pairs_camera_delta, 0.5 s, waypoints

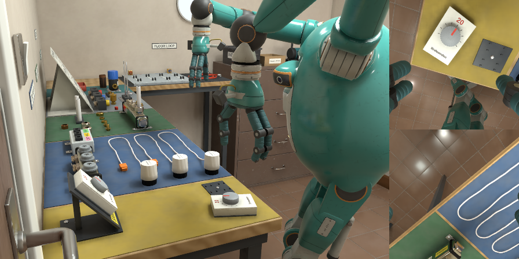R 21 -171 1185, -1 95 30, -28 29 -92, 126, tips 0 -75 146, 12 74 147, -12 74 147. L 100 36 739, -2 95 30, -61 -25 75, 89, tips 0 54 146, 12 -52 147, -12 -52 147. Camera 399, 1 -95 -30

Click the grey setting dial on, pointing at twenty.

R: position x=+0 y=+0 z=+1 rotation rx=+0.0 ry=+0.1 rz=+0.0 | L: position x=+20 y=-30 z=+13 rotation rx=+0.1 ry=+0.1 rz=-0.4 grip=+1 thumb thumb_x=+0 thumb_y=+0 thumb_z=+0 index index_x=+0 index_y=-1 index_z=+0 middle middle_x=+0 middle_y=-1 middle_z=+0
